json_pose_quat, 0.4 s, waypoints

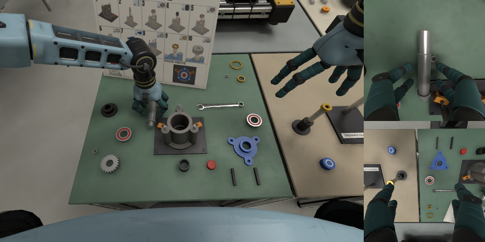R 373 -290 242, 0 0 -100, 0 100 0, 112, tips 19 -66 131, 19 66 131, -19 66 131, -19 -66 131. L 466 91 23, -4 0 -100, -4 -100 0, 44, tips 18 30 131, 19 -30 131, -19 -30 131, -19 30 131. Base. Camera 120 -3 541, 49 -1 -87, -3 -100 0
{"right": {"position": [0.373, -0.290, 0.242], "rotation": [0.000, -0.002, 1.000, -0.002], "gripper": 0.112, "thumb": [0.019, -0.066, 0.131], "index": [0.019, 0.066, 0.131], "middle": [-0.019, 0.066, 0.131], "ring": [-0.019, -0.066, 0.131]}, "left": {"position": [0.466, 0.091, 0.023], "rotation": [0.001, -1.000, 0.021, 0.019], "gripper": 0.044, "thumb": [0.018, 0.030, 0.131], "index": [0.019, -0.030, 0.131], "middle": [-0.019, -0.030, 0.131], "ring": [-0.019, 0.030, 0.131]}, "base": [0.000, 0.000, 0.000]}

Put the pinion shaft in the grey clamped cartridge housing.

{"right": {"position": [0.372, -0.290, 0.242]}, "left": {"position": [0.466, 0.091, 0.019], "rotation": [0.000, -1.000, 0.021, 0.018], "gripper": 0.040, "thumb": [0.018, 0.024, 0.131], "index": [0.019, -0.024, 0.131], "middle": [-0.019, -0.024, 0.131], "ring": [-0.019, 0.024, 0.131]}}
